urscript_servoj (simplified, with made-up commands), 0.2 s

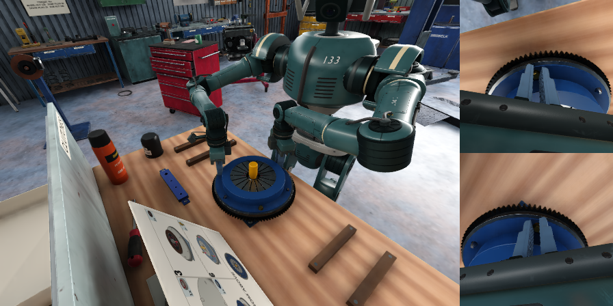R joints 70 33 -79 102 -106 93 108, 438 -114 86, -1 0 -100, -65 -76 0, 12. L joints 86 16 -104 127 -103 80 -100, 262 15 87, 1 0 -100, 53 85 1, 11. Torso joints 485. Base. Camera 777 347 593, -52 -61 -60, -74 68 -5
right: servoj([1.2158, 0.5796, -1.3830, 1.7840, -1.8556, 1.6227, 1.8786])
right: rq_move(228)
left: servoj([1.5068, 0.2775, -1.8178, 2.2114, -1.7924, 1.4028, -1.7430])
left: rq_move(229)
set_torso([0.485])
set_base([0.000, 0.000, 0.0000])

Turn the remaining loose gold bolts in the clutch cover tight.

right: servoj([1.1855, 0.5811, -1.3463, 1.7924, -1.8753, 1.6447, 2.2482])
right: rq_move(255)
left: servoj([1.4744, 0.2745, -1.7911, 2.2056, -1.8024, 1.4383, -1.3801])
left: rq_move(198)
set_base([0.000, 0.000, 0.0001])
